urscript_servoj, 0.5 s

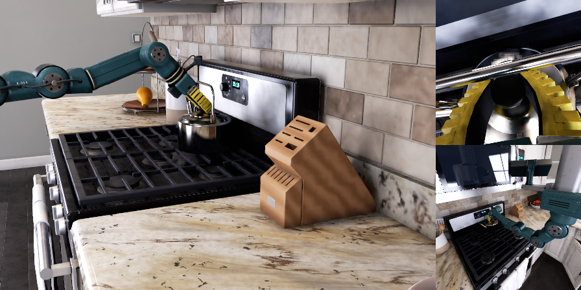R joints -8 30 52 27 -5 -65 7, 685 17 157, 69 1 -73, 2 -100 0, 30. Torso joints 342. Base. Camera 192 -1342 411, 35 90 -25, 93 -37 0
servoj([-0.1412, 0.5188, 0.9005, 0.4768, -0.0908, -1.1423, 0.1247])
rq_move(171)
set_torso([0.342])
set_base([0.000, 0.000, 0.0000])

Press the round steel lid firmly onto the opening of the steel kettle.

servoj([-0.1408, 0.5243, 0.8996, 0.4720, -0.0877, -1.1540, 0.1241])
rq_move(108)
set_base([0.000, 0.000, 0.0001])
